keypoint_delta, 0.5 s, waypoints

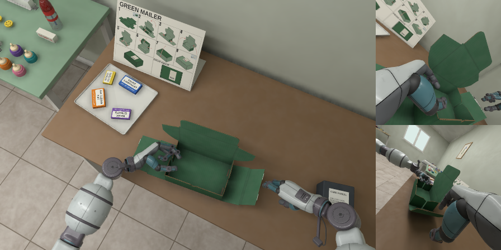R 320 1112 205, -25 94 22, -70 -33 63, 43, tips 21 15 153, 21 101 154, 8 54 93. L -43 1182 346, 93 17 -33, -33 -3 -94, 17, tips 28 -31 151, 25 -81 150, 9 -56 78. Base. Camera 1260, 0 92 40, 100 0 0

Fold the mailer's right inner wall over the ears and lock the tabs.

R513518499490498507495497497t500500500i500500500m500500500 L501510503500498500498498491t494499499i498496501m500500500 B500500500
